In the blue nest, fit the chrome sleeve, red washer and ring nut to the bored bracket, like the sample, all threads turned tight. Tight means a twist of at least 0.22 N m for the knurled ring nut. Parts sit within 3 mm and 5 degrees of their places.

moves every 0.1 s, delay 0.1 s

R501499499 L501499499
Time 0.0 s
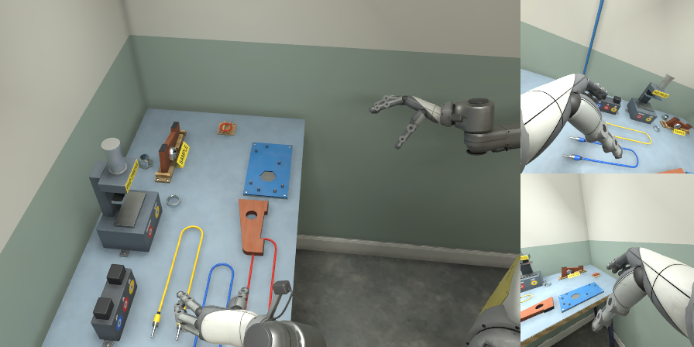C546 R588716499426565487454464581104t509490633i525612635m507613635r489613631e725696473 L477709365480556580598503521104t509510633i525388635m506387635r489387631e516694245

R501497499 L501497499
R501492499e499493501 L501492499e499493501
R501485500e499486501 L501485499e499487501
R501478500e499480501 L501478499e499481501
R501476499e499477501 L501476499e499478501
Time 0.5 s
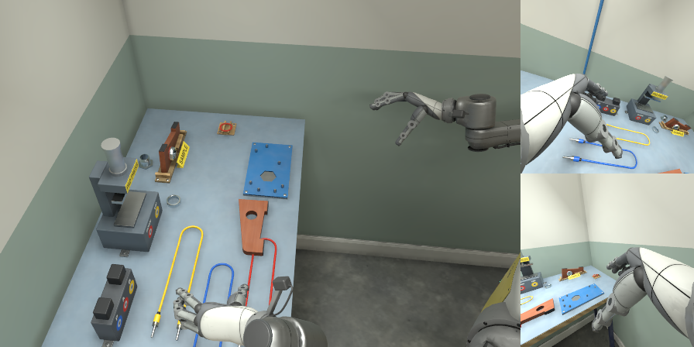C546 R588712499426566487454464581104t509490633i525612635m507613635r489613631e725693474 L477704365480556580598503522104t509510633i525388635m506387635r489387631e516691245

R501476499e499477501 L501476499e499477501
R501479499e499480500 L501479499e499480501
R501478499e499479500 L500478499e499480501
R501477499e499479500 L500477499e499479501
R501477499e499478501 L501477499e499478501
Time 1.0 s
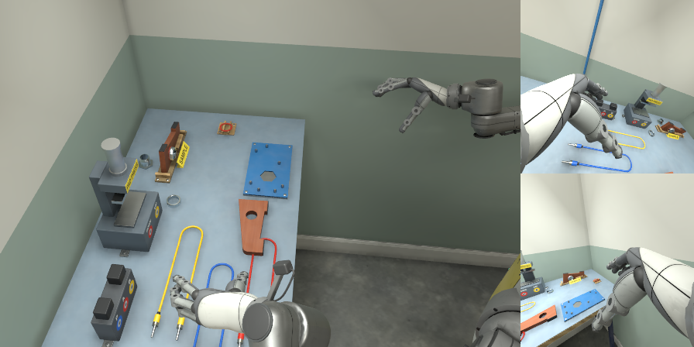C546 R588700499426566487454464581104t509490633i525612635m507613635r489613631e725682474 L477693365480556580598503522104t509510633i525388635m506387635r489387631e516680245

R501481499e499482500 L501481499e499482501
R501480499e499481500 L501480499e500481501
R501478499e499480500 L501478499e500479501
R501476499e499477500 L501476499e499477501
R501477499e499478501 L501477499e499478501
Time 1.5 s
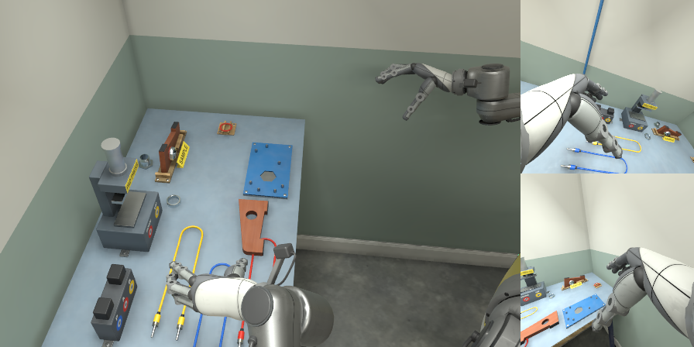C546 R588690499426566487454464581104t509490633i525612635m507613635r489613631e725671474 L477682365480556580598503521104t509510633i525388635m506387635r489387631e516669245

R501480500e499481501 L501480499e499481501
R501486500e499487500 L501486499e500486501
Re499494500 Le501492500
hold
hold
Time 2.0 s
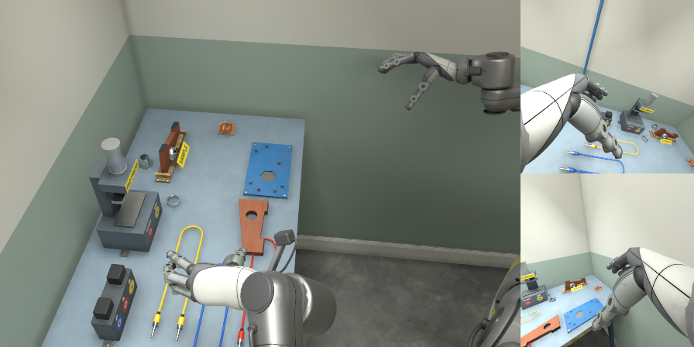C546 R588683499426566487454464581104t509490633i525612635m507613635r489613631e725663473 L477675365480556580598503521104t509510633i525388635m506387635r489387631e516660244

R501498499
hold
R501499499
R505510502498501499500
R514538508492505496500
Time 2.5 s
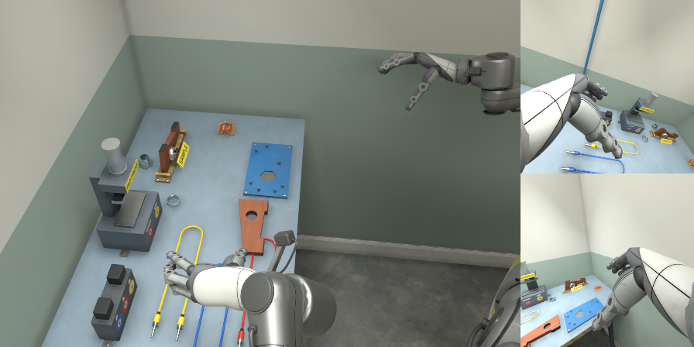C546 R588683499426566487454464581104t509490633i525612635m507613635r489613631e725663473 L477675365480556580598503521104t509510633i525388635m506387635r489387631e516660244

R528579512484510492500
R547622508477515488500e516544473
R568657492471518483500
R590679463466520479500
R607684426463521477500
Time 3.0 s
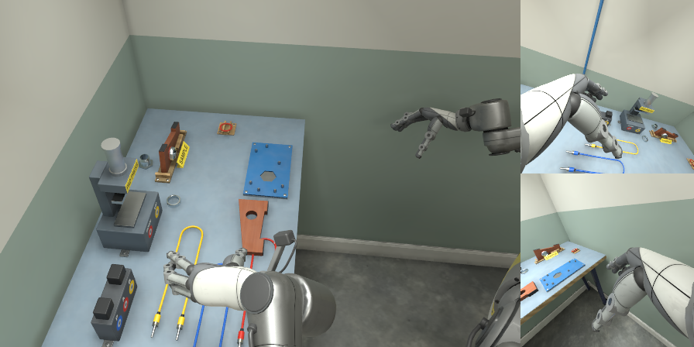C546 R611739500435573477471505596104t509490633i525612635m507613635r489613631e731679462 L477675365481556580598503521104t509510633i525388635m506387635r489387631e516660244

R616670391464520475500e528542424
R614642367466518475500e525529423
R602607361470514478500
R581573373475511482500
R556543403482507487500
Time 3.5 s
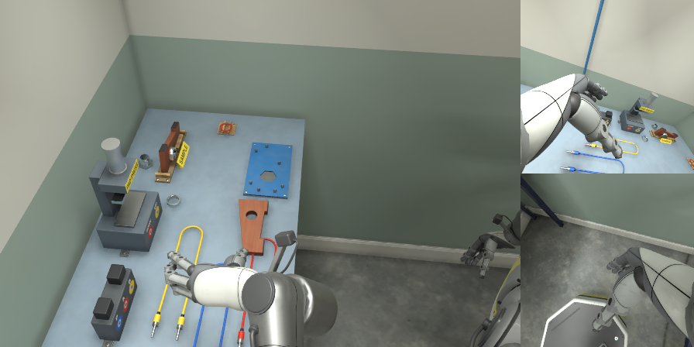C546 R666813439452572450513563577104t509490633i525612635m506613635r489613631e745699424 L477675365480556580598503521104t509510633i525388635m506387635r489387631e516660245

R531520444490503492500
R512506480496501496500
hold
hold
hold
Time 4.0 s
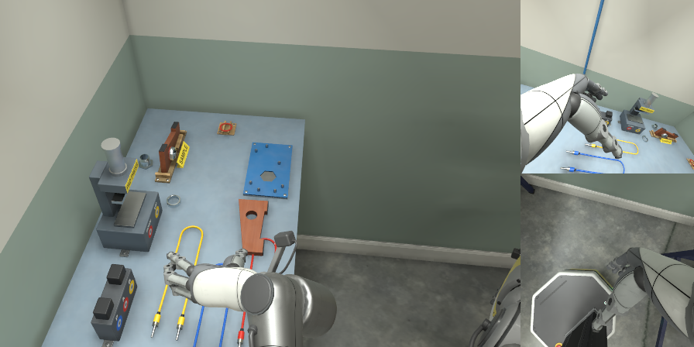C546 R677821418456569443524570567104t509490633i525612635m506613635r489613631e747701410 L477675365480556580598503521104t509510633i525388635m506387635r489387631e516660245

hold
hold
hold
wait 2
L502500501501500499500
L505502502502501496500
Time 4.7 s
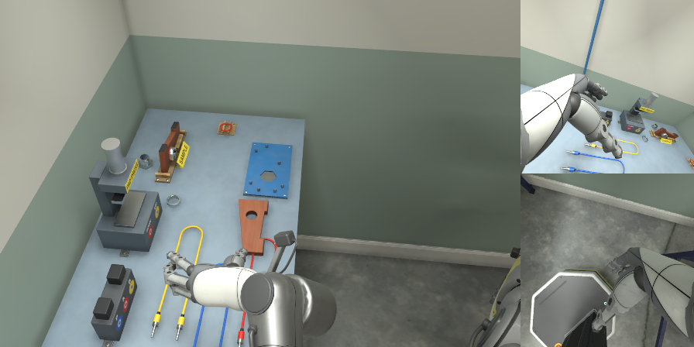C546 R677821418456569443524570567104t509490633i525612635m506613635r489613631e747701410 L477675365480556580598503521104t509510633i525388635m506387635r489387631e516660245

L509505504504502492500
L513508506505503488500
L517509508507503483500
L521509510510504479500e502508501
L525507512513504476500e503510500
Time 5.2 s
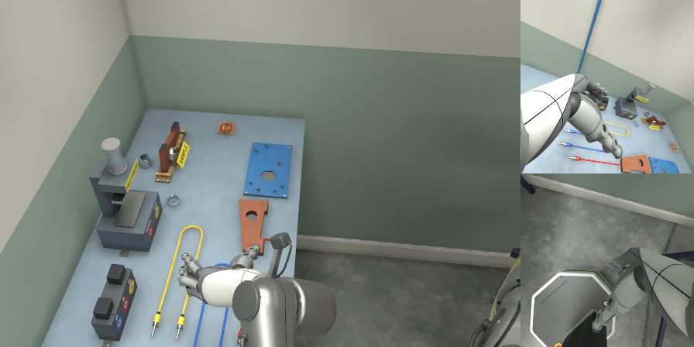C546 R677821418456569443524570567104t509490633i525612635m506613635r489613631e747701410 L484679368495551586597481517104t509510633i525388635m506387635r489387631e516664245

L528503513515504472500e504514500
L530496515518504468500e504518501
L532488518523504464500e505520501
L535476522529504459500e505524503
L535460525535504452500e503528508
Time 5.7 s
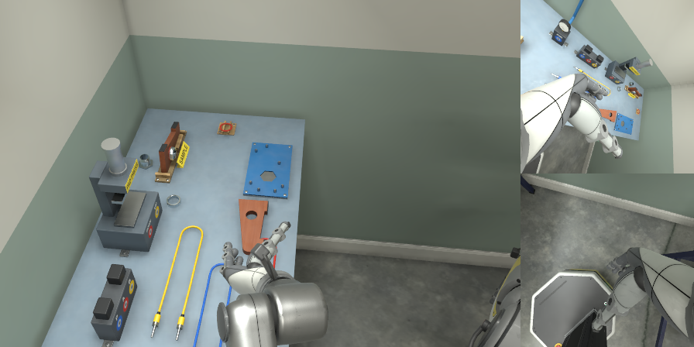C546 R677821418456569443524570567104t509490633i525612635m506613635r489613631e747701410 L499676377520516597572431497104t509510633i525388635m506387635r489387631e518672245

L530444526541503445500e500530513
L519435521544501439500e500534517
L502434512544500434500e500537521
L482443504542499429500e500539524
L464461500539499424500e501539527
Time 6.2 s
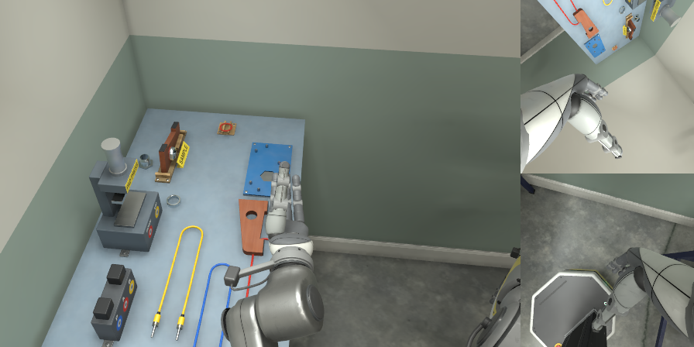C546 R677821418456569443524570567104t509490633i525612635m506613635r489613631e747701410 L507643386492437577484424437104t509510633i525388635m506387635r489387631e518685252

L451483500535499422500e501538530
L443511504530498420500e501537533
L446536509526497419500e501534534
L455562517519497420500e501530533
L468578521513495423500e501525532
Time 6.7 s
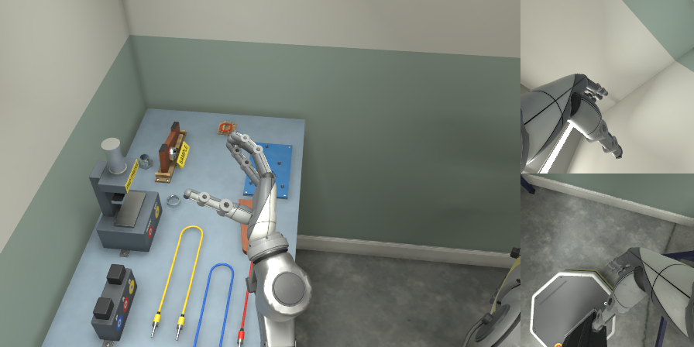C546 R677821418456569443524570567104t509490633i525612635m506613635r489613631e747701410 L478647387414478545450529418104t509510633i525388635m506387635r489387631e517702266

L479583518507492429500e499518528
L487577508500490439500e497510522
L491565496495489449500e495503514
L494554486491489457500e494497508
L498544481488491464500e493494505
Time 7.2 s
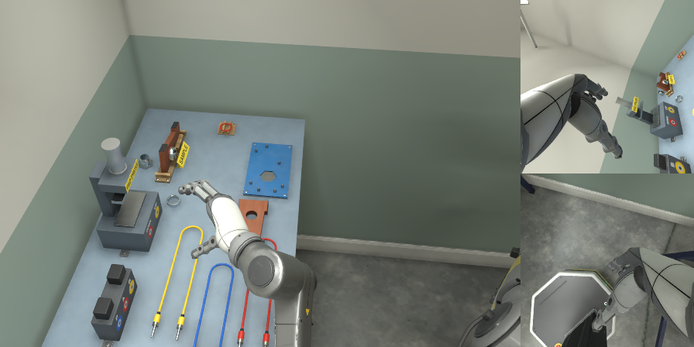C546 R677821418456569443524570567104t509490633i525612635m506613635r489613631e747701410 L469686392429562534511557418104t509510633i525388635m506387635r489387631e517710279

L504536480487493469500e493494504
L509530481488495473500e493494504
L513524482488497476500e494495503
L515519483489498480500e495495503
R501499500 L515514485490499483500e496496502
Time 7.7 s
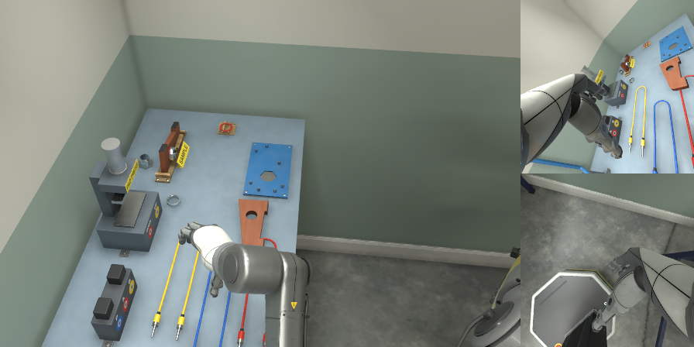C546 R677821418456569443524570567104t509490633i525612635m506613635r489613631e747701410 L473708381474596509544520413104t509510633i525388635m506387635r489387631e514708280

L513511487492499486500e496497502
L511507490494500489500e497497501
L509504492495500493500e498498501
L505501495497500496500
L503500498
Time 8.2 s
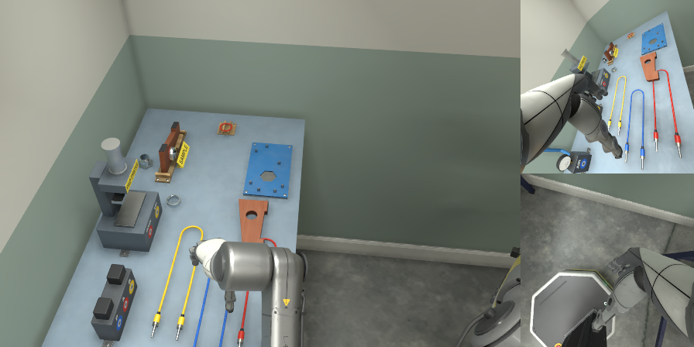C546 R677821418456569443524570567104t509490633i525612635m506613635r489613631e747700410 L479712376492600498547502412104t509510633i525388635m506387635r489387631e513707281

hold
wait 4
L501499498
hold
hold
hold
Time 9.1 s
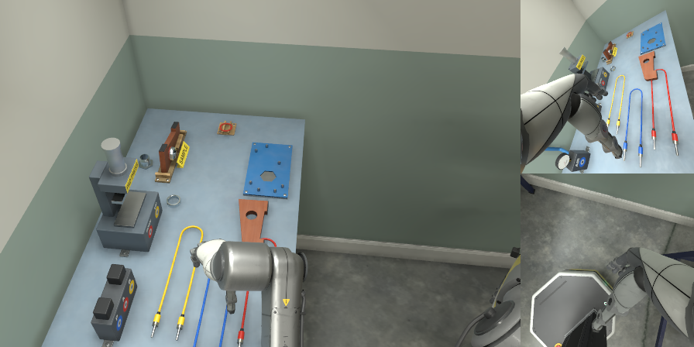C546 R677821418456569443524570567104t509490633i525612635m506613635r489613631e747700410 L480713375494600497547500412104t509510633i525388635m506387635r489387631e513707281

B502499499
B508495496
L501499500 B516490492
B525484488
B534478485
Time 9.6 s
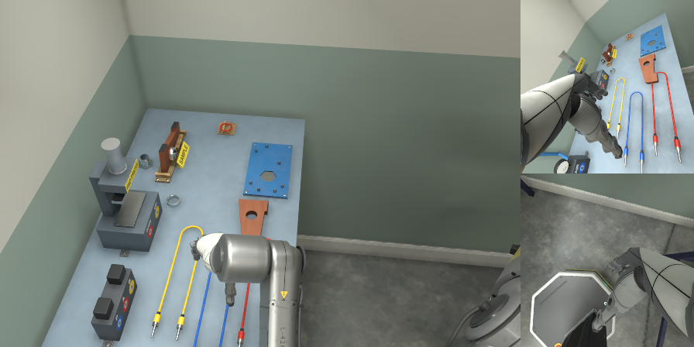C546 R677820422455570444525570567104t509490633i525612635m506613635r489613631e747700413 L479712381494600497546501411104t509510633i525388635m506387635r489387631e511707286

B542473481
B548469478
B552466475
B556463473
B559461472
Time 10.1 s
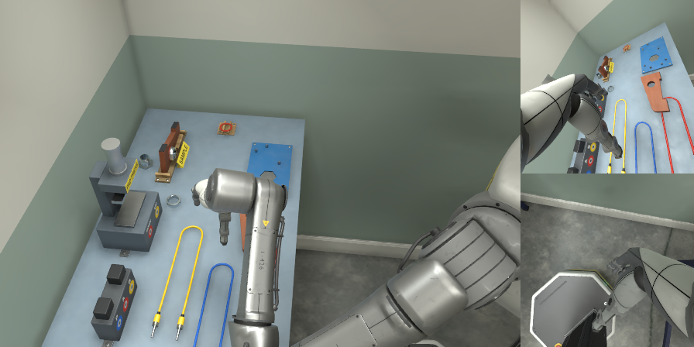C546 R676820446451569447530570565104t509490633i525612635m506613635r489613631e745700430 L476713421494600498539500408104t509510633i525388635m506387635r489387631e501707319

B561460471
B560460471
B559461472
B556462474
B552465475
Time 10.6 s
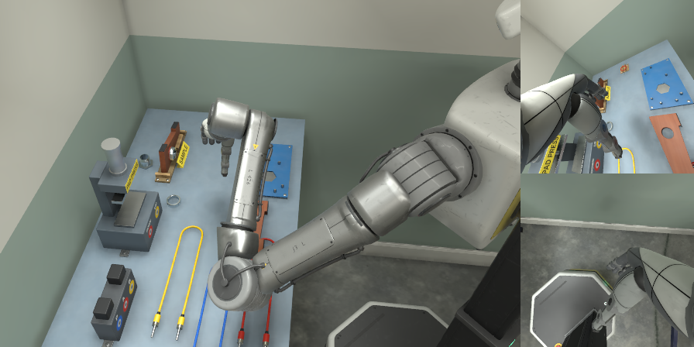C546 R677821478446569452536570561104t509490633i525612635m506613635r489613631e744700454 L475713473493600498529500404104t509510633i525388635m506387635r489387631e491706369

B547469478
B541474481
B533479484
B525484488
B516489492
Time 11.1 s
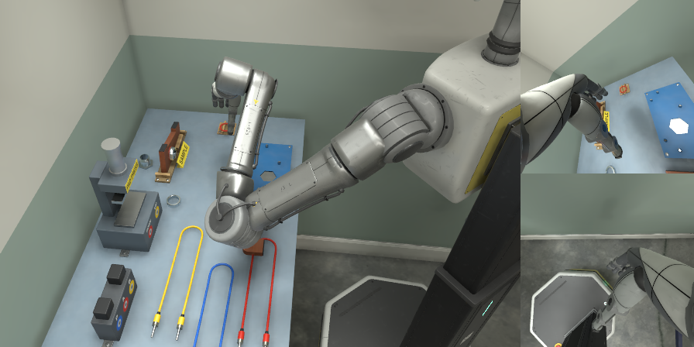C546 R680821499443569456540571558104t509490633i525612635m506613635r489613631e746700472 L479713509493600498522500403104t509510633i525388635m506387635r489387631e486706406

B508495497
hold
hold
hold
hold
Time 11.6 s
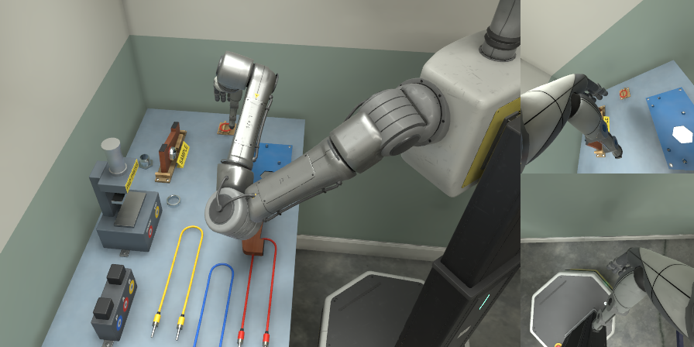C546 R681820502442569457541570558104t509490633i525612635m506613635r489613631e746700476 L479712512493600499522500402104t509510633i525388635m506387635r489387631e486706413

hold
hold
hold
hold
L489501500t500497501i500503501m500503500r500503500
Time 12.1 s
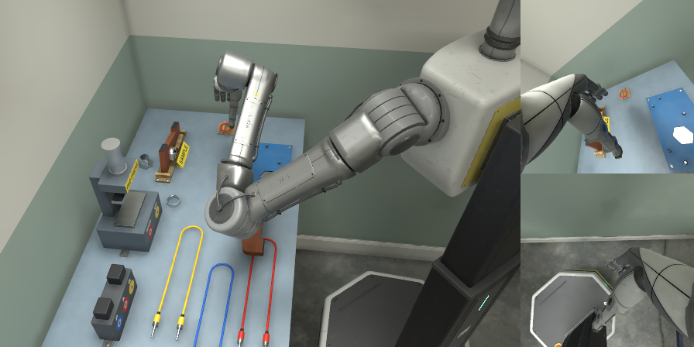C546 R681821502443569457541570558104t509490633i525612635m506613635r489613631e746700476 L479713513493600499522500402104t509510633i525388635m506387635r489387631e486706414

L477504502t501494501i500506501m500507500r500507500
L464507503t501491500i500509500m500510500r500510500
L455508504t502490500i500510500m500511500r500510500
L449509504t502491499i500509499m500511500r500510500
L447509504t502490500i500509500m500511500r500511500
